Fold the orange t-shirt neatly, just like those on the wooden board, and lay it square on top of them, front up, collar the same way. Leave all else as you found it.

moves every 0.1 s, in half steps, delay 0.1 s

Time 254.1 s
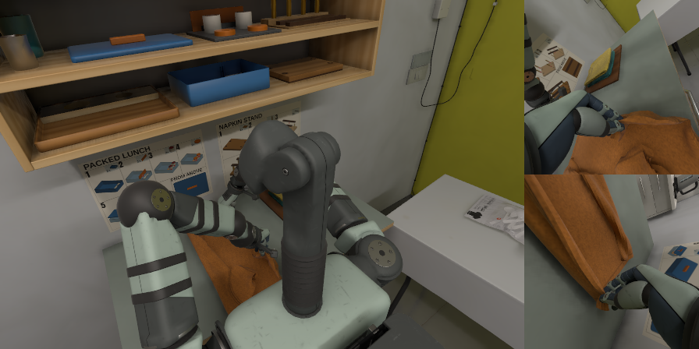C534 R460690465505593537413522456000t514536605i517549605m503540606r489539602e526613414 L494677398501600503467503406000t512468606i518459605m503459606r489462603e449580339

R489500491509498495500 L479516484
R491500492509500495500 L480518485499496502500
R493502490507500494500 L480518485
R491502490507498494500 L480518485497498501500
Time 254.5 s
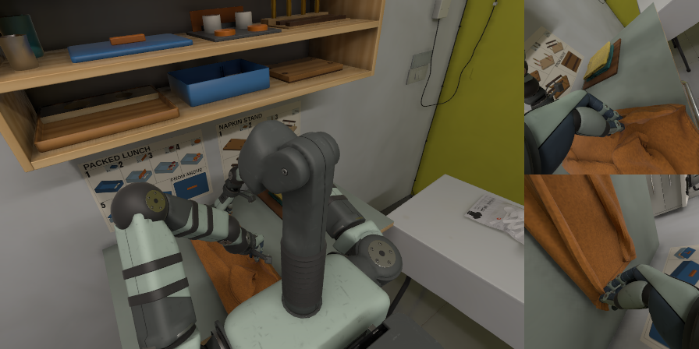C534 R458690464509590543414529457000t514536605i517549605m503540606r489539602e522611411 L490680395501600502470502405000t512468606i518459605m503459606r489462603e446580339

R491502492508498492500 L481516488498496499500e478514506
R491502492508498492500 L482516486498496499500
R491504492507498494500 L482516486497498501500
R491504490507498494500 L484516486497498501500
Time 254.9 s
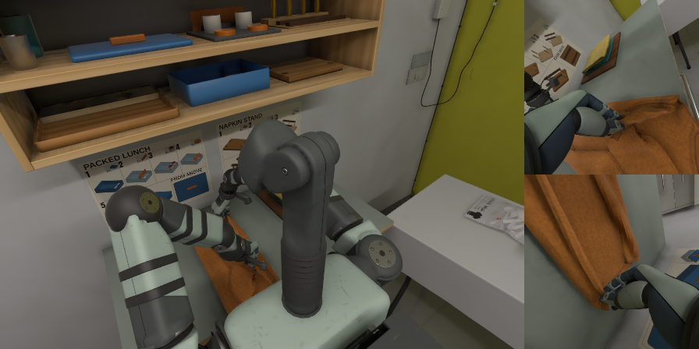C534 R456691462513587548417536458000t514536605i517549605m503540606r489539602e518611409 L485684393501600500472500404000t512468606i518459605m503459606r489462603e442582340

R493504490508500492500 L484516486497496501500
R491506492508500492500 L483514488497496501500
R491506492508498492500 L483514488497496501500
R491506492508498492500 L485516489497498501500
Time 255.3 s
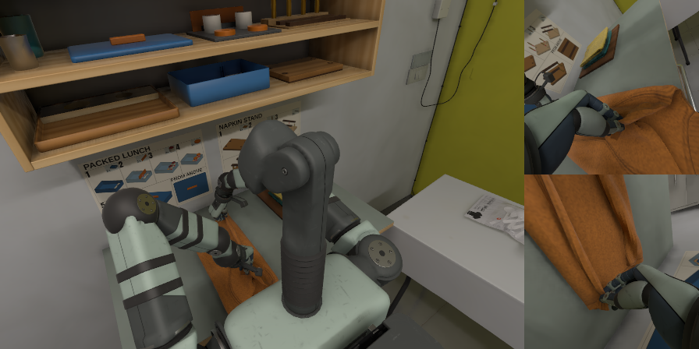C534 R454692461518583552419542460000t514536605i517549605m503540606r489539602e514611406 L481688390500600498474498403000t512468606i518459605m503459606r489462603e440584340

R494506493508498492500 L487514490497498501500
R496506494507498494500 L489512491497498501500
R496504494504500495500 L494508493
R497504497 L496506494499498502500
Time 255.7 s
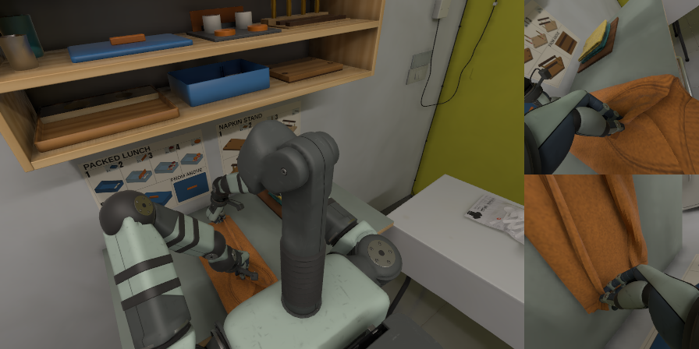C534 R452694460521579557422549461000t514536605i517548605m503540606r489539602e510613403 L478691388499600496476496403000t512468606i518459605m503459606r489462603e439586341

hold
L501500498500500500500
hold
hold
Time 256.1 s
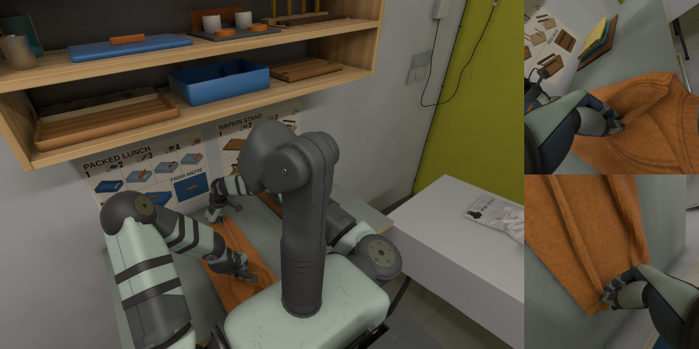C534 R451695460522579557423550461000t514536605i517548605m503540606r489539602e509614402 L477692388499600495477495403000t512468606i518459605m503459606r489462603e439586341

hold
hold
hold
L503500499
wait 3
R502498496503498499500 L499498497
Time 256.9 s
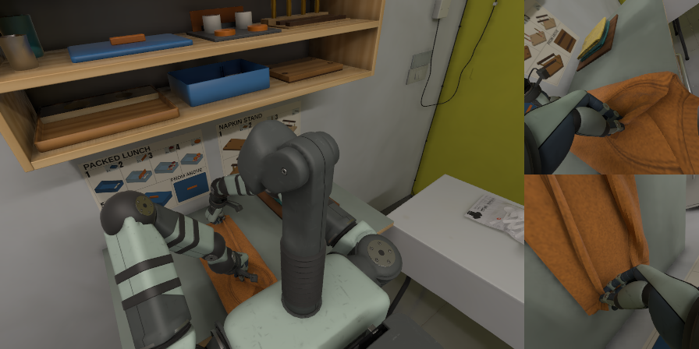C534 R451695460522579557423550461000t514536605i517548605m503540606r489539602e509614402 L478692388499600495477495403000t512468606i518459605m503459606r489462603e439586341

R500500496 L497498497498500499500
R498500495 L494500493497500501500
R498500495503500499500 L492500492
R498500495 L492500494497500501500
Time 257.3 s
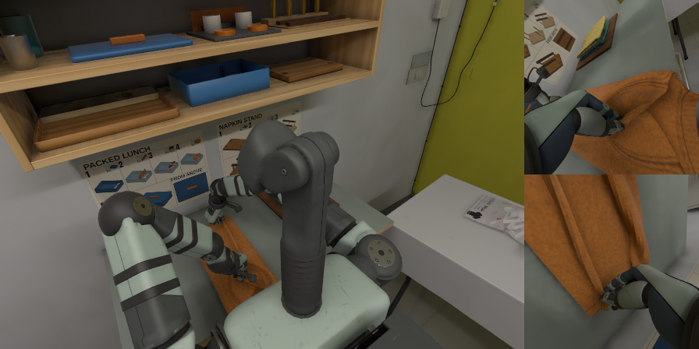C534 R451695459522578559423551461000t514536605i517548605m503540606r489539602e508613402 L477692387499600494477494403000t512468606i518459605m503459606r489462603e438586341

R496500494503500499500 L492500494
R496500494 L492502494497500501500
R498500495503498499500 L492504494
R499500497 L495506496
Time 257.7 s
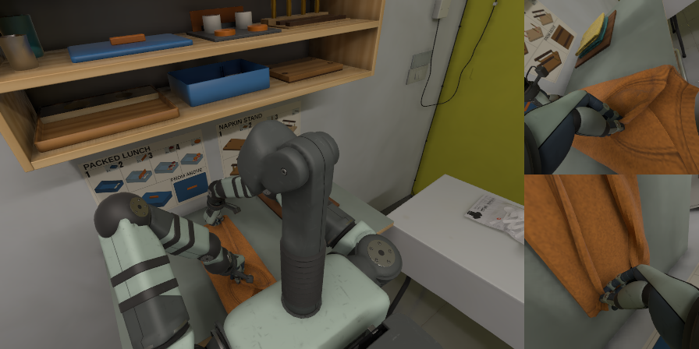C534 R450695459523577560424552462000t514536605i517548605m503540606r489539602e507614401 L474693386498600492477492403000t512468606i518459605m503459606r489462603e437586340

R499498497 L497504497497500501500
L499502497
R502498496 L501500498500500500500
hold
hold
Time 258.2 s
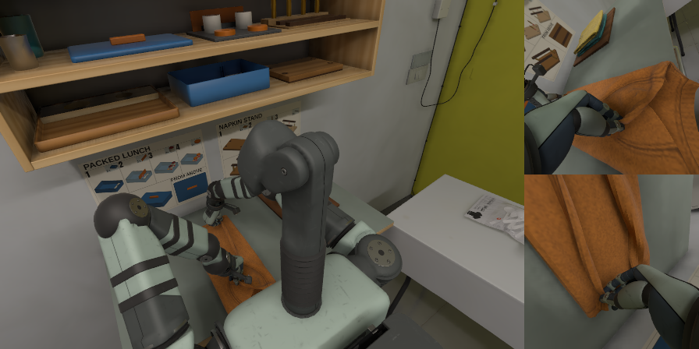C534 R449695458523576561424553462000t514536605i517548605m503540606r489539602e506614401 L474694386498600491477491403000t512468606i518459605m503459606r489462603e436586340

Rt500517494 Lt502480493i498511495
Rt500510496i500495499m501499498r500504500 Lt501487495i499506497m500500498r500496500
Rt499498499i500501500m500508500r500508500 Lt501499498i499495500m500492499r500490500
Rt499489499i500505500m500513500r500514500 Lt500507499i500486501m500487500r500488500
Rt498487500i500505500m500514500r500509500 Lt500509499i499487500m500488500r500488500
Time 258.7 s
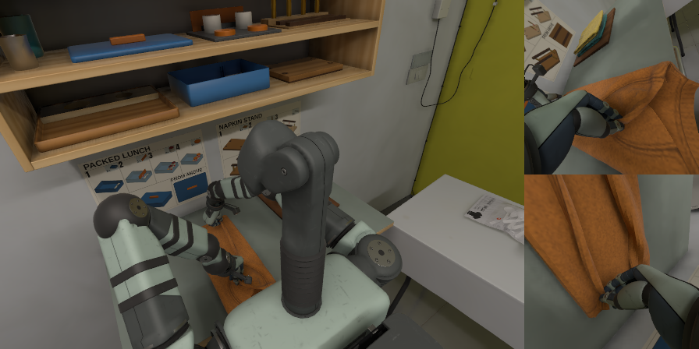C534 R449695458523576561424553462000t514536605i518550605m503544606r489543602e506614400 L474694386498600491477491403000t512467605i518456605m503455605r489456602e436586340

Rt499488500i500505500m500509499r501509500 Lt500509499i499489499r500491500
Rt499494500 Lt500504500i499496500m500497500
Rt500498500i500501500m500500499r500504500 Li500499500
Li500501500
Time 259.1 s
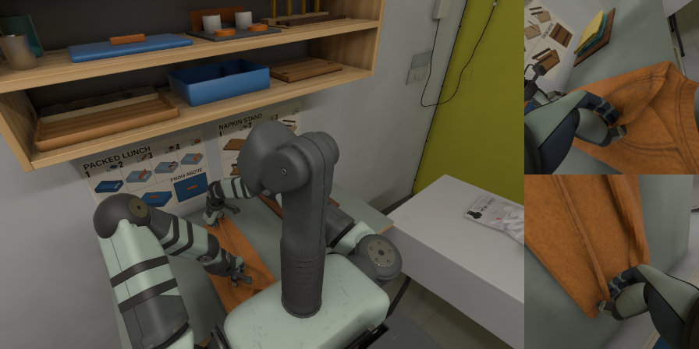C534 R449695458523576561424553462018t513524604i518555605m503555605r490554602e506614400 L474694386498600491477491403018t512476604i517444605m503445605r489445602e436586340

hold
Li500501500
hold
L501498498
R503494499499500502500 L501494498
R503490499495500507500 L500488500
R503486499488502512500e525504524 L502482501
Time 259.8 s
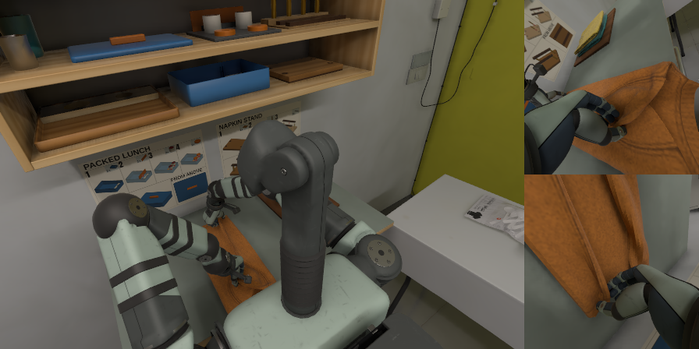C534 R449695458522577560424552461018t513524605i518555605m503554605r489555602e507614401 L473693386498600491477491403018t512476605i517445605m503445605r489445602e436586340

R504484500485502515500 L502478501
R508482501483502519500 L503476503
R506482501482502521500 L503478503
R505486502482500521500 L505484502
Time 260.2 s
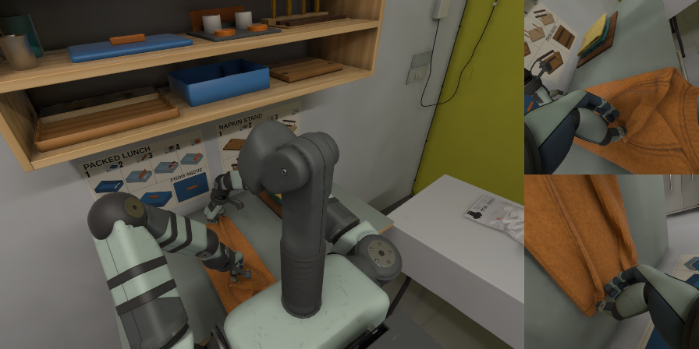C534 R450692459512586550417537457018t513524605i518555605m503554605r489555602e514612406 L474689386498600491477491403018t512476605i517446605m503445605r489445602e436583337

R505492502482500521500 L506492501
R508496501482502521500 L509496504
R511498500480502522500 L513498506
R513498501480502522500 L517498505
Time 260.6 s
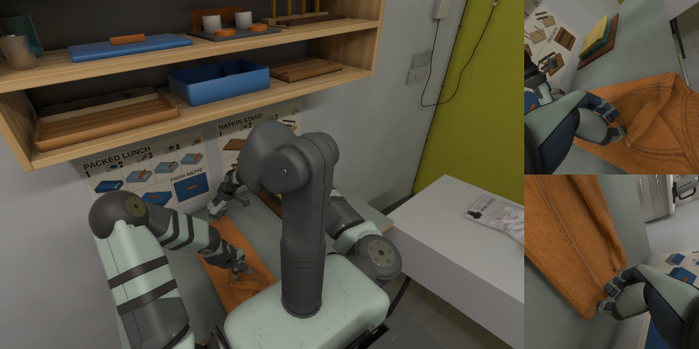C534 R451691459498593538413517454018t513524605i518555605m503554605r489555602e522613412 L475687387498600491477491403018t512476605i517446605m503445605r489445602e438582336

R516498503482502521500 L521496507
R517498501482500521500 L523496508
R518500499482500521500 L523498508497500501500
R520500500483502519500 L525498509
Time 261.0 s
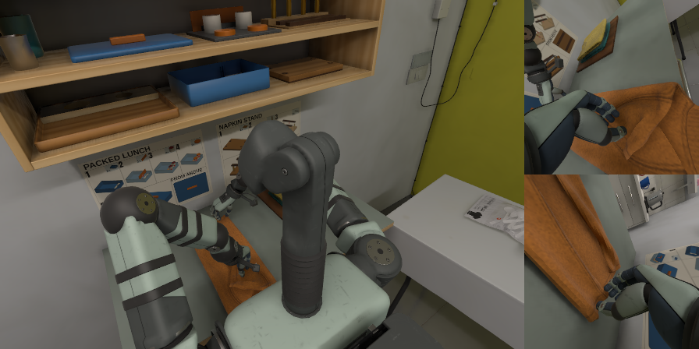C534 R454691459483596524411496454018t513524605i518555605m503554605r489555602e532618418 L480687389498600491477490403018t512476605i517446605m503445605r489445602e441582339

R518500499484502517500 L525498507
R513500499487500514500 L520498504
R509500500492500509500 L514498504
R505498498 L506500501
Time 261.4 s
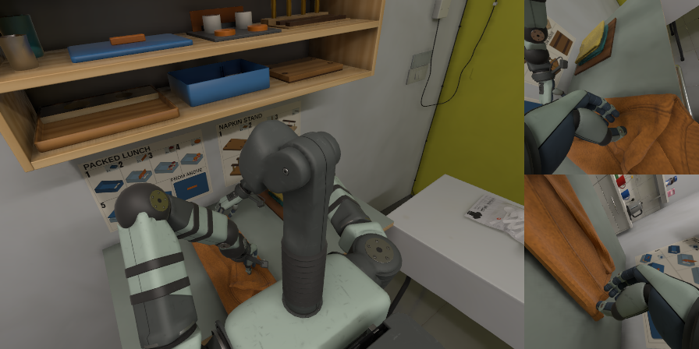C534 R457691460472595514412481456018t513524605i518555605m503554605r489555602e539623421 L485687391497599490477489403018t512476605i517446605m503445605r489445602e446582341

R502498496
hold
hold
hold
hold
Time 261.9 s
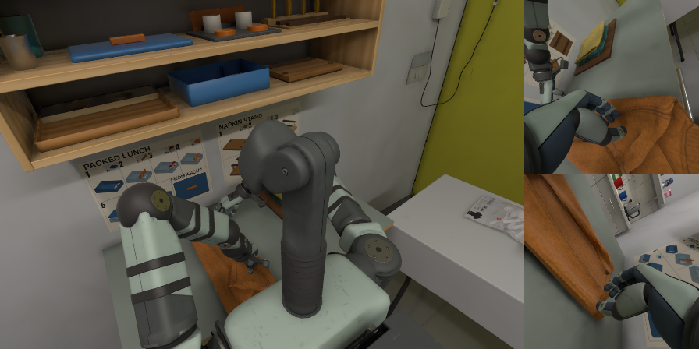C534 R457691460472595513412480456018t513524605i518555605m503554605r489555602e540624421 L485687391498599490477490403018t512476605i517446605m503445605r489445602e447582341

R500498496 L499498497
R498498495 L497498497
hold
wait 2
R504496495500502500500t500497500i500503500m500504500r500503500 L496502500
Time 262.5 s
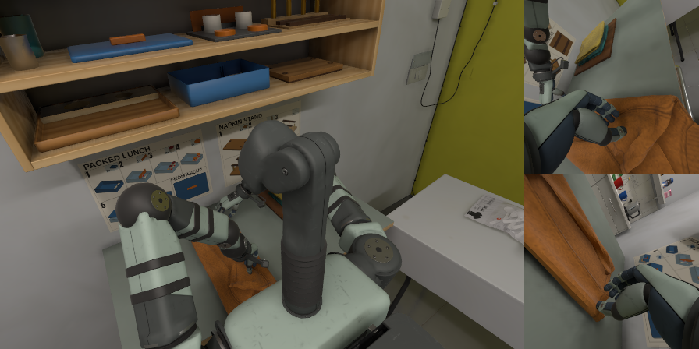C534 R457691459472595513412480456018t513524605i518555605m503554605r489555602e540624421 L485687391498599490477490403018t512476605i517446605m503445605r489445602e447582341

R510492493500504500500t500493500i500507500m500507500r500507500 L491504500
R514488493498506499500t500490500i500510500m500510500r500510500 L486506503
R518484493496506498500 L481510503
R522482490496508498500 L480512500
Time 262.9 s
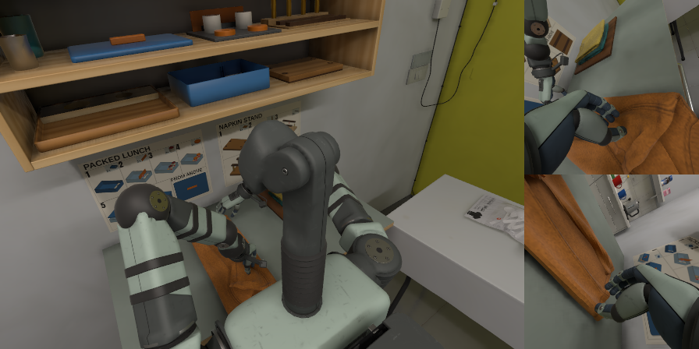C534 R459690459472595513411479459030t513518605i518561605m503560605r489561602e543622421 L483688392497599490477490403018t512476605i517446605m503445605r489445602e445583342

R525482487496510498500 L482514496
R531478485496512498500 L485514494
R532478481496514498500 L487514490
R532482477496514498500 L491514485
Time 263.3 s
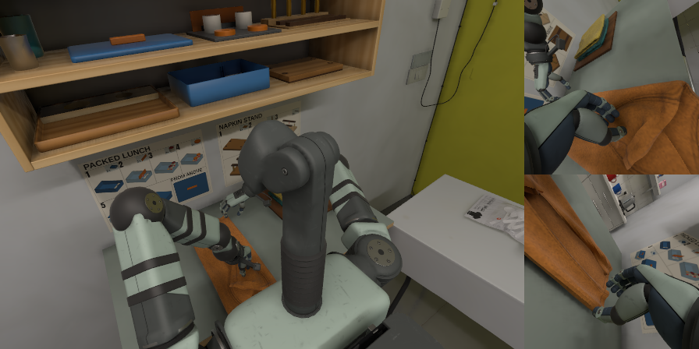C534 R464686457474596512408479466039t513514605i518565605m503565605r489565602e550616421 L479691392498599490477490403018t512476605i517446605m503445605r489445602e442585342

R530486472495514498500e539480495 L495512482
R525490467493516497500e537484494 L495510481
R522494464493518497500e533486495 L496508479
R522498459495518498500e534486493 L497504477
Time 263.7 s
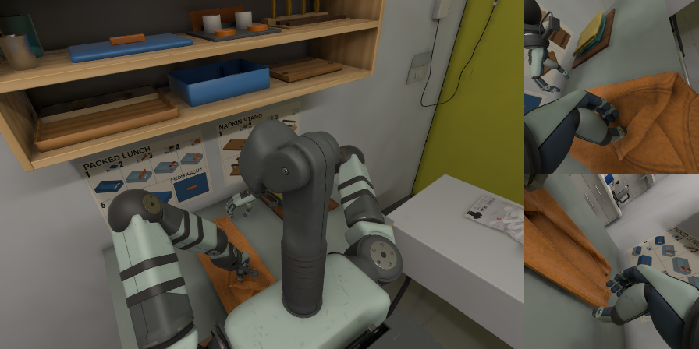C534 R471684451477597511405479478039t513514605i518565605m503565605r489565602e559610420 L477694389498599490477490403018t512476605i517446605m503445605r489445602e441586343

R524498456495520498500e532488492 L498500475
R525498452493520497500e533488490 L498500475
R525498452493520497500e530490491 L499500473
R525498452493520497500 L499498471500502500500
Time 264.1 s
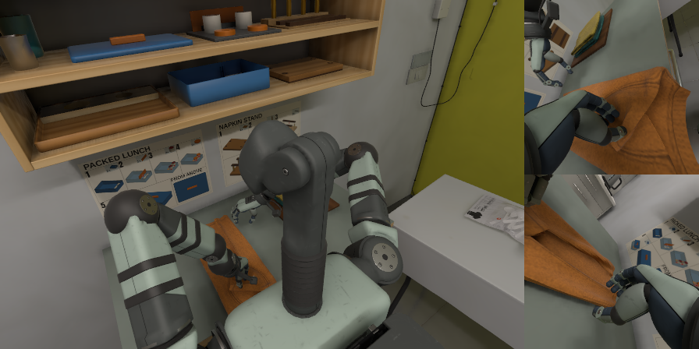C534 R476683442480597510402480494039t513514605i518565605m503565605r489565602e568607418 L477695384498599490477490403018t512476605i517445605m503445605r489445602e440586342

R524498449493520497500 L498498471500506500500
R523498451493520497500 L497498472500508500500
R521498452493520497500 L494498473500508500500
R520498454493522497500 L490494478503502499500
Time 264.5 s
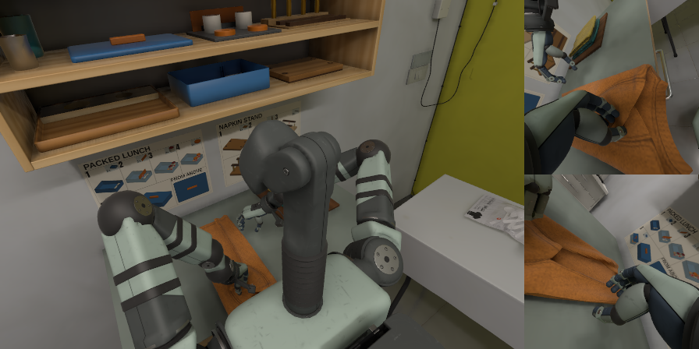C534 R482683432483598507402482511039t513514605i518565605m503565605r489565602e574604415 L477694378497599490473490404018t512476605i517445605m503445605r489445602e438585340

R519500456493522495500 L488490484503498499500
R516500459493518495500 L483482488503494499500
R511500461493518497500 L481474489505490498500
R507502459493518497500 L478476490505488498500
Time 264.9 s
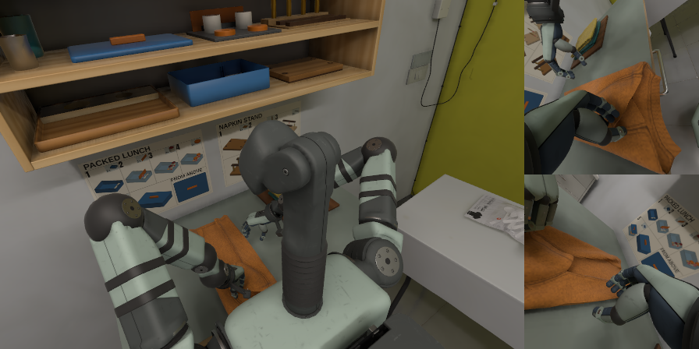C534 R486684422487599504405486527039t513514605i518565605m503565605r489565602e576601413 L474692375498600492474492404018t512476605i517445605m503445605r489445602e435583336

R501506457493518497500 L477482492505488498500e482494477
R497510457495518498500 L475490493505484498500e481500483
R492512457495518498500 L471498496506478496500
R489514456495518498500e443488501 L470500498504474495500
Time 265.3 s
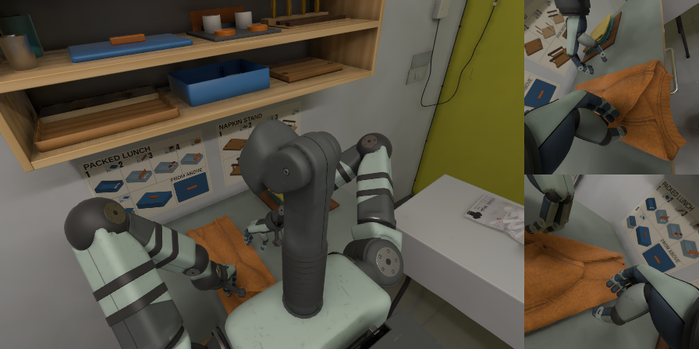C534 R487685413489599501410489541039t513514605i518565605m503565605r489565602e571598413 L469688374500600496484496401018t512476605i517445605m503445605r489445602e431581330

R488514458495518498500 L469500502504474495500
R488512462495514498500 L465502504507474494500
R487512466495512498500 L463504504507474494500
R489512471495512498500 L465504506506476496500
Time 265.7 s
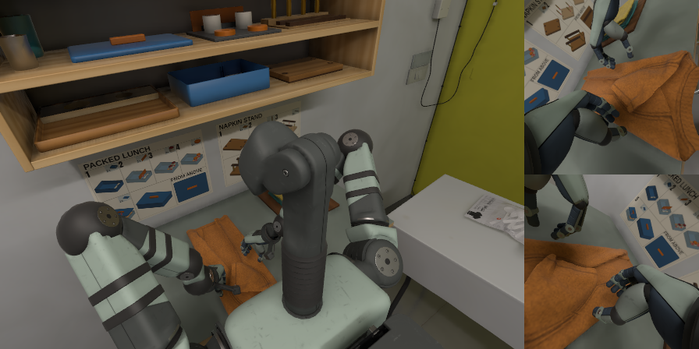C534 R484688404490599498415493553039t513514605i518565605m503565605r489565602e557594412 L462689375505600501504500400018t512476605i517445605m503445605r489445602e429582328

R490508478496510498500 L466504507506478496500
R493506482498508499500 L475504507503484497500
R495504487 L483504504503490499500
R499502493500502500500 L491502500
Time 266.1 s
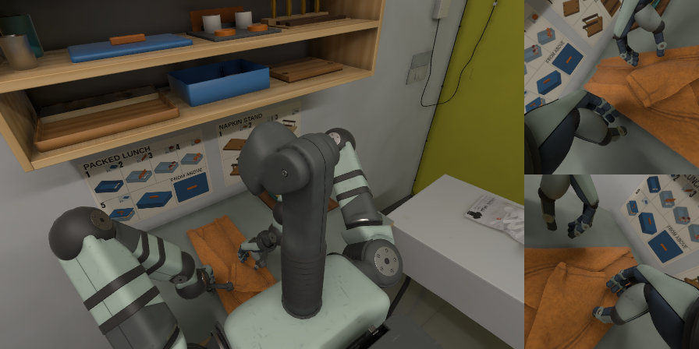C534 R482690399491599496420495559039t513514605i518565605m503565605r489565602e546592410 L454690377508600505520504402018t512476605i517445605m503445605r489445602e426583328

L500500500500498500500
R501498498
L503498499
hold
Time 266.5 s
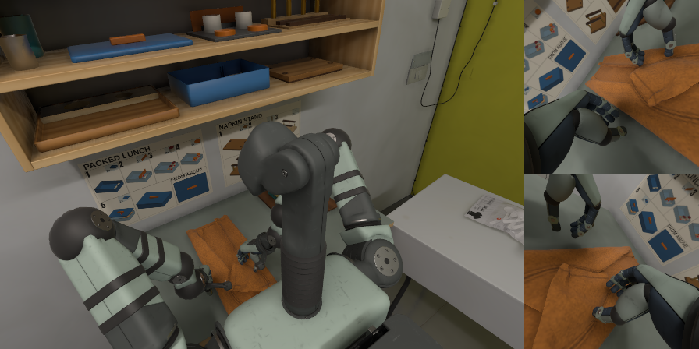C534 R481691399491599496420495560039t513514605i518565605m503565605r489565602e544592409 L453690377508600506522504403018t512476605i517445605m503445605r489445602e426584328

hold
hold
R502500501
hold
hold
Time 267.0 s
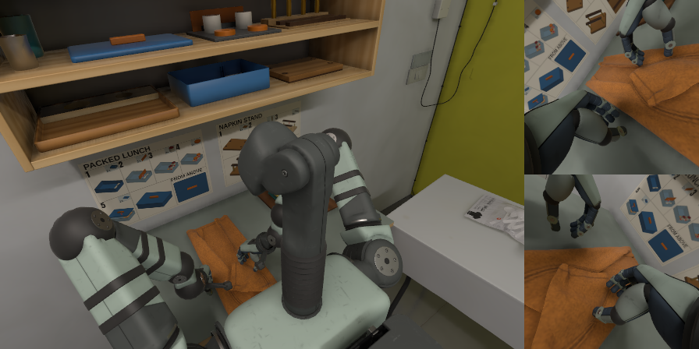C534 R481691399491599496420495560039t513514605i518565605m503565605r489565602e544592409 L453690377508600506522504403018t512476605i517445605m503445605r489445602e426584328

hold
B496499500
B484495499
R504496495500500500500 B469491498
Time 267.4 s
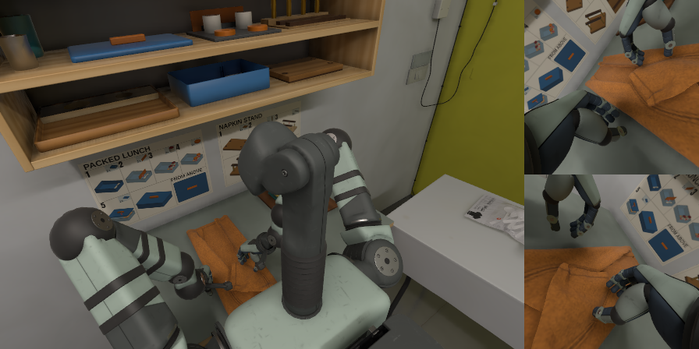C534 R482691398491599495420496560039t513514605i518565605m503565605r489565602e545592409 L454691377508600506522504403018t512476605i517445605m503445605r489445602e426584327

B458489498
B455488498
B459488498
B470491499
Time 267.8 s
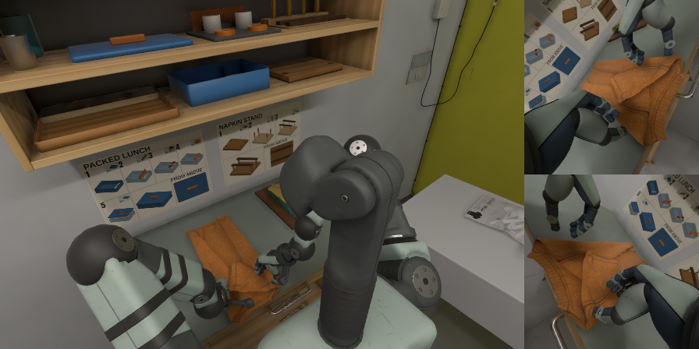C534 R498690385491599496421495561039t513514605i518565605m503565605r489565602e558591397 L470690363507600506521505402018t512476605i517445605m503445605r489445602e440583316

B486496500
hold
hold
hold
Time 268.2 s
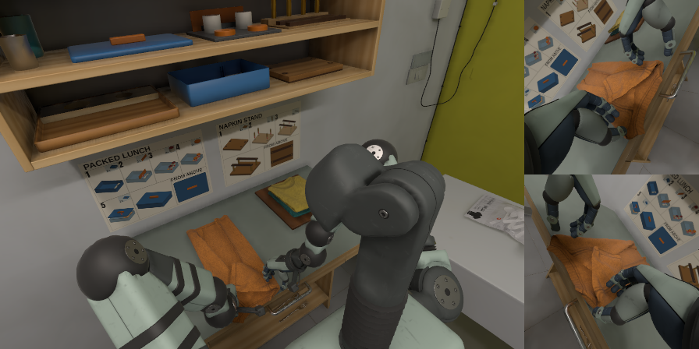C534 R502691382491599495421496561039t513514605i518565605m503565605r489565602e565592392 L473690360508600506522504402018t512476605i517445605m503445605r489445602e446584311

hold
hold
hold
hold
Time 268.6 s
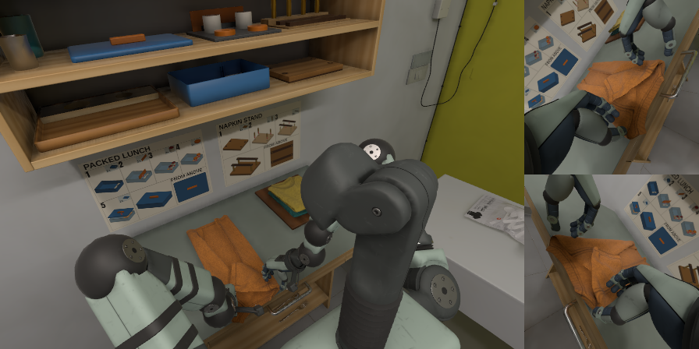C534 R502690382491599496421495561039t513514605i518565605m503565605r489565602e565591392 L473690360508600506522504402018t512476605i517445605m503445605r489445602e446583311

hold
hold
Lt500501500i500499500m500499500r500499500
R502500496 L503500497t500504500i500496500m500496500r500496500
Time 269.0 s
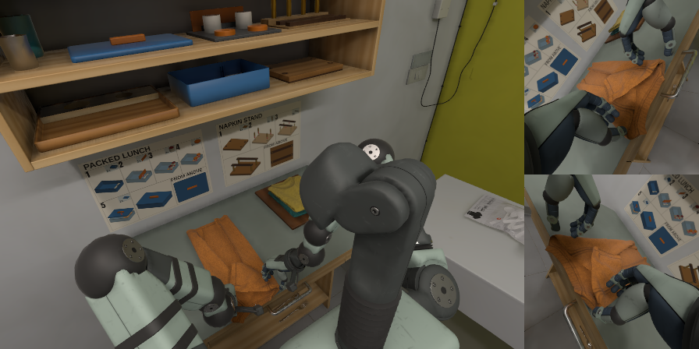C534 R501691382491599495421496561039t513514605i518565605m503565605r489565602e565592392 L473690360508600506522504402018t512476605i517445605m503445605r489445602e446584311

R499502497 L503502497t500508500i500492500m500492500r500492500
R497504497 L505504498t500510500i500490500m500490500r500490500
R497506497 L505508498
R499508497 L503510497m500496500
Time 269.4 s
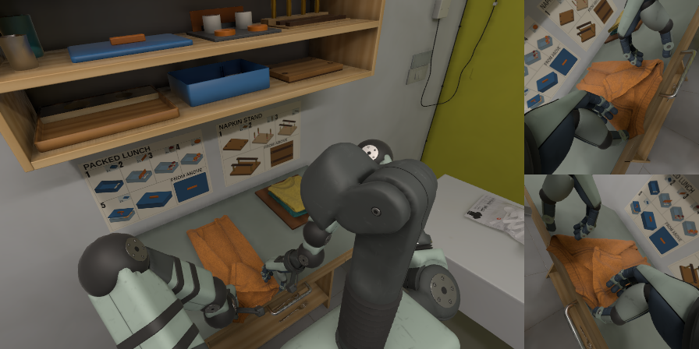C534 R501691381491599495421496561039t513514605i518565605m503565605r489565602e564592392 L474691360508600506522504402034t512484605i517437605m503437605r489436602e446584312

R501512498 L503510499
R501512498 L503512499
R501514498 L501514498
R501516498 L501516498
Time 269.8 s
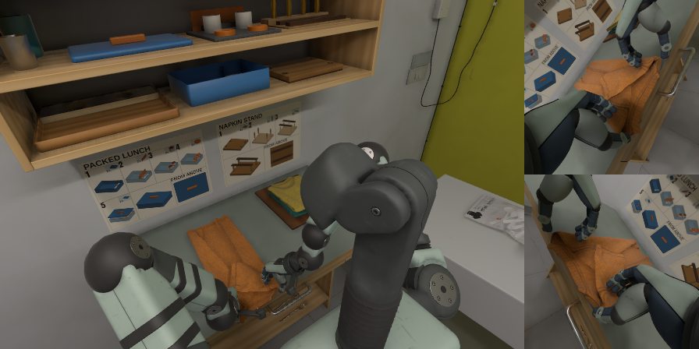C534 R501694382491599495421496561039t513514605i518565605m503565605r489565602e562594393 L474694360508600506522504402039t512487605i517435605m503435605r489434602e446586315

R499516497 L501516498
R501514498 L501514498
R501510498 L501510498
R501506498 L501506498
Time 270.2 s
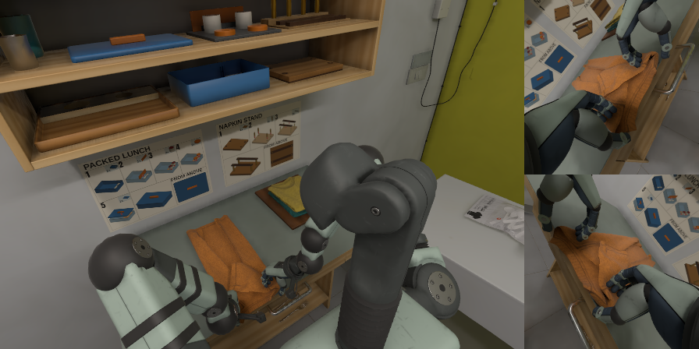C534 R501698381491600495421496561039t513514605i518565605m503565605r489565602e561597394 L474697360508600506522504402039t512487605i517435605m503435605r489434602e445589317

L502504496
hold
R501500498 L503500499
hold
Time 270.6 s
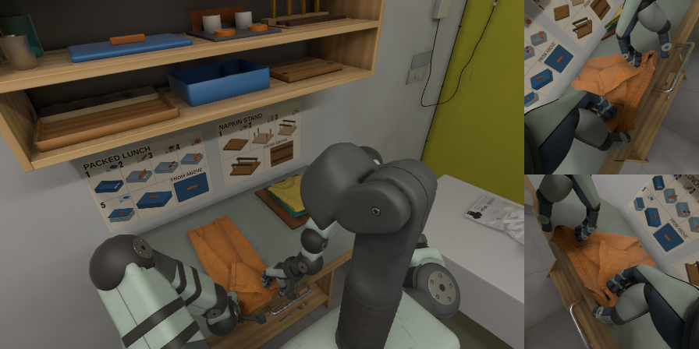C534 R501698381491599496421496561039t513514605i518565605m503565605r489566602e560598395 L474698360508599506522504402039t512487605i517434605m503434605r489434602e444590318

Rt500503500i500498500m500499500r500498500 Lt500497500i500502500m500502500r500502500
R500502500t500507500i500495500m500496500r500495500 L500500500t500494500i500505500m500505500r500505500
R497502501 L499500502i500505500r500505500
R497502501t500505500i500495500m500496500r500495500 L500500504t500495500i500505500m500505500r500506500
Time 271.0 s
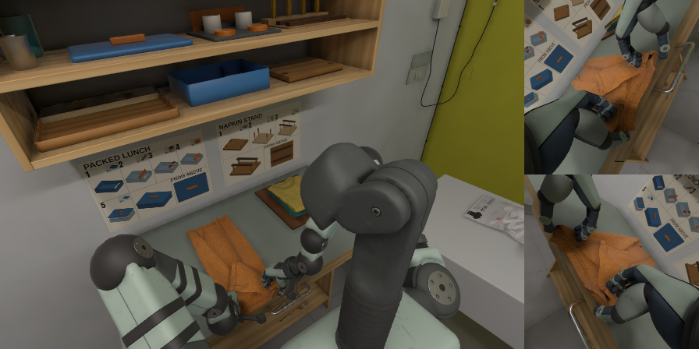C534 R500699382491599496421495561033t513517605i518562605m503563605r489563602e560598395 L474698360508600506522504402033t512483605i517437605m503437605r489437602e444590318

R497502501t500505500i500495500m500496501r500495500 L500500504t500495500i500505500m500505500r500506500
R497502501t500504500i500495500m500496501r500495500 L500500504t500496500i500505500m500505500r500506500
R497502501t500505500i500495500m500496501r500495500 L500500504t500496500i500505500m500505500r500506500
R497502501t500504500i500495500m500495500r500495500 L501500503t500496500i500506500m500505500r500506500
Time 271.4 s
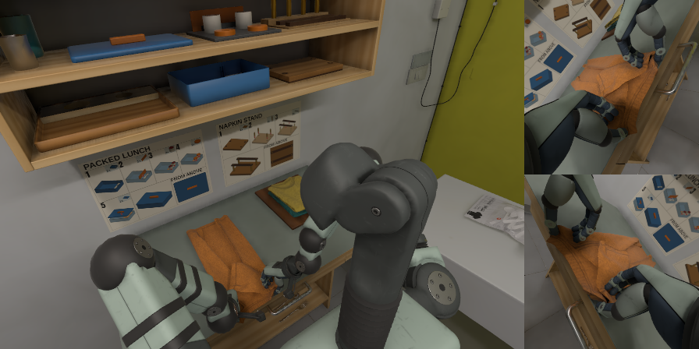C534 R499699383491599496421495561022t513523605i518557605m503558605r489557602e560598395 L474698362508600506522504402023t513478605i517443605m503442605r489443603e444591318

R497502501t500504500i500495500m500495500r500495500 L501500503t500496500i500506500m500505500r500506500
R497502501t500505500i500495500m500495500r500495500 L501500503t500495500i500506500m500505500r500506500
R498502499t500505500i500494500r500495500 L501500503t500495500i500506500m500505500r500506499
R498502499t500505500i500494500m500496501r500494500 L500500504t500495500i500506500m500505500r500507499
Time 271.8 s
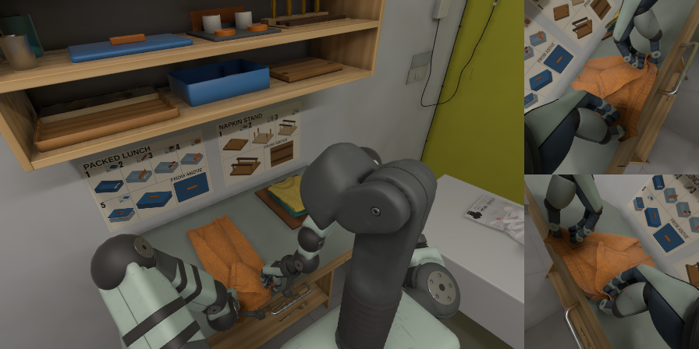C534 R498699383491599496421495561012t513528605i518552606m503552605r489552602e560598395 L474698363508600506522504402013t513474605i517449606m503447605r489450603e444591319

R497502501t500505500i500494500m500496501r500494500 L500500504t500494500i500507500m500506500r500506500
R497502501t499506499i500493499m500496500r500494500 L500500504t500494500i500507500m500506500r500505500
R498502499t499506499i500493499m500495500r500494500 Lt500494499i500507498m500506499r501505500
Rt499507500i500493499m500495500r500494499 L500498500t499493500i500507498m500506500r501506500
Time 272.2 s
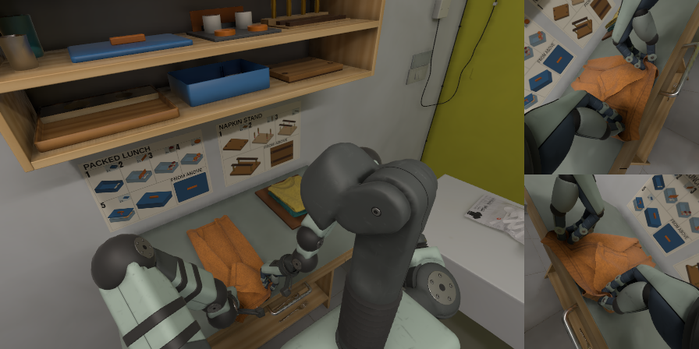C534 R497699384491599496421495561004t513531605i518546606m503548605r489546603e560599395 L473698364508600506522504402001t513469605i518456606m503452606r489456602e444591319

R501498498t499503499i500493498m500495500r500493499 Lt499493500m500506500
Rt499505499m500499500 L501498498t500492499m500506500
Rt500513496i499493498m500497499 L501498498t500491498
Rt501520494i498491497m500496498 Lt501487496i499506498m501505498
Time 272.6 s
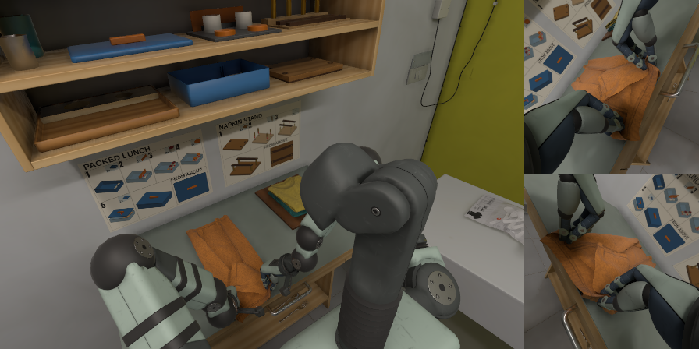C534 R497698384491600496421496561003t513530606i519544606m503546606r489540603e560598395 L473698364508600506522504402000t513466606i518460605m503456607r490461603e445591318

Rt501523491i498488495m501494497 Lt501481494i499509497m501507497
Lt502477492i498511495m501508496
Rt501523491
Ri498487495
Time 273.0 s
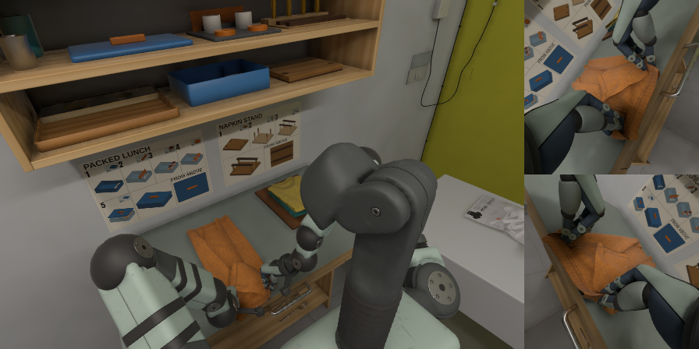C534 R497698384491600496421496561001t514531606i518545606m504545605r489540603e560598395 L473698364508600506522504402000t512465606i520462604m503456607r490462603e444590318

Li496508496
Lt502479492
hold
hold
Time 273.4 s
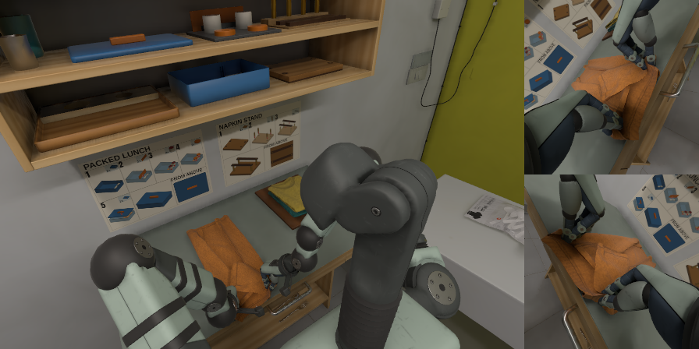C534 R497698384491600495421496561001t513531606i517544606m504545605r489540603e560598395 L473698364508600506522504402000t511464605i517461604m503456607r490462603e444590318

hold
Li500510496
hold
R499496502 L499496502
R498494505 L497494507
R494494508 L493494510
